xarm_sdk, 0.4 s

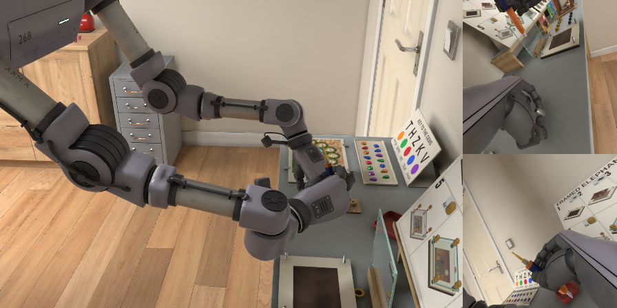R 640 73 192, -1 98 -19, 91 8 40, 8, tips 15 34 124, 21 58 125, 5 57 125, -12 43 56, -28 40 51. L 580 230 14, 0 0 -100, -77 64 0, 2, tips 15 -34 107, 22 -57 109, 5 -44 69, -11 -40 61, -27 -37 55. Base. Camera 703 -782 712, -27 83 -49, 96 29 -3
right.set_servo_cartesian([640.4, 72.6, 192.4, 116.0, -63.9, 156.8])
right.set_gripper_position(73)
right.move_thumb(15.0, 34.3, 124.0)
right.move_index(21.4, 58.0, 124.7)
right.move_middle(5.0, 57.0, 124.6)
right.move_ring(-11.8, 42.8, 56.0)
right.move_little(-27.7, 40.1, 50.9)
left.set_servo_cartesian([580.2, 230.2, 14.1, -180.0, 0.0, -130.0])
left.set_gripper_position(17)
left.move_thumb(15.4, -33.5, 107.3)
left.move_index(21.8, -57.4, 108.8)
left.move_middle(5.0, -43.5, 68.6)
left.move_ring(-11.4, -40.2, 60.6)
left.move_little(-27.1, -37.4, 54.8)
base.move(0.0, 0.0, 0.0)

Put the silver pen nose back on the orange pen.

right.set_servo_cartesian([640.3, 72.5, 192.4, 116.0, -63.9, 156.8])
right.set_gripper_position(0)
right.move_thumb(18.6, 69.2, 107.1)
right.move_index(20.4, 42.3, 118.2)
right.move_middle(5.0, 36.9, 112.6)
right.move_ring(-11.6, 42.0, 55.6)
right.move_little(-27.4, 39.7, 51.2)
left.set_servo_cartesian([598.5, 221.2, 102.5, -174.4, 0.4, -132.6])
left.set_gripper_position(5)
left.move_thumb(16.4, -39.5, 105.2)
left.move_index(21.8, -51.4, 106.6)
left.move_middle(5.0, -43.5, 64.2)
left.move_ring(-11.5, -41.5, 57.0)
left.move_little(-27.1, -38.5, 52.6)
base.move(0.2, 0.0, 0.0)
